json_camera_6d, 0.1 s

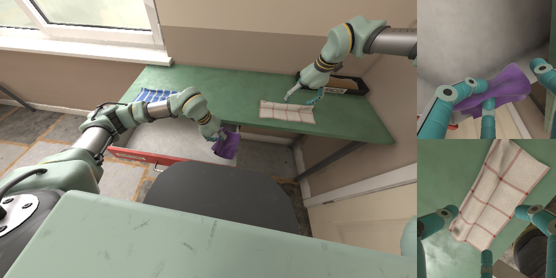R 384 -184 596, 4 37 93, -17 92 -36, 84, tips 0 -49 147, 43 25 147, -43 25 147. L 48 -4 619, 42 46 78, 12 -88 46, 43, tips 0 70 146, 8 -2 145, -10 -2 145. Base. Head 10 56. Camera 1244, 0 -55 -83
{"right": {"position": [0.384, -0.184, 0.596], "rotation": [0.985, 0.141, -0.102, -0.169, 0.917, -0.360], "gripper": 0.084, "thumb": [0.000, -0.049, 0.147], "index": [0.043, 0.025, 0.147], "middle": [-0.043, 0.025, 0.147]}, "left": {"position": [0.048, -0.004, 0.619], "rotation": [-0.899, 0.097, 0.426, 0.121, -0.882, 0.455], "gripper": 0.043, "thumb": [0.000, 0.070, 0.146], "index": [0.008, -0.002, 0.145], "middle": [-0.010, -0.002, 0.145]}, "base": [0.000, 0.000, 0.000], "head": [0.175, 0.978]}

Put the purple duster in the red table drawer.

{"right": {"position": [0.383, -0.184, 0.596], "rotation": [0.985, 0.140, -0.103, -0.168, 0.917, -0.361], "gripper": 0.084, "thumb": [0.000, -0.050, 0.147], "index": [0.043, 0.025, 0.147], "middle": [-0.043, 0.025, 0.147]}, "left": {"position": [0.018, 0.000, 0.636], "rotation": [-0.875, 0.128, 0.467, 0.115, -0.882, 0.458], "gripper": 0.028, "thumb": [0.000, 0.070, 0.146], "index": [0.000, -0.001, 0.141], "middle": [-0.001, -0.001, 0.141]}, "base": [0.000, 0.000, 0.000], "head": [0.175, 0.978]}
